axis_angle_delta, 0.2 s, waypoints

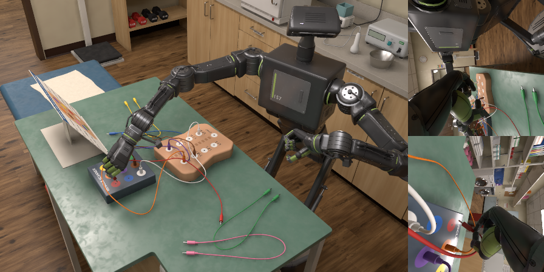R 774 -321 1005, 47 -53 -71, 75 66 0, 0, tips 17 38 107, 19 51 108, 7 45 63, -10 43 55, -22 42 50. L 365 147 1088, 44 -59 -68, 80 60 -1, 12, tips 18 -28 106, 18 -66 107, 7 -44 74, -10 -41 66, -21 -39 60. Base. Camera 1345 589 1989, -60 -50 -62, -64 77 1

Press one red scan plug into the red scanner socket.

right position: 0.0 0.1 0.1; gripper: 0.0; thumb: 0.1 0.7 -0.4; index: 0.1 -0.7 -0.4; middle: 0.0 0.0 0.1; ring: 0.0 -0.1 0.0; little: 0.0 0.0 0.0
left position: 0.0 0.0 0.0; gripper: 1.2; thumb: 0.0 0.0 0.0; index: 0.0 0.0 0.0; middle: 0.0 0.0 0.0; ring: 0.0 0.0 -0.1; little: 0.0 0.0 0.0
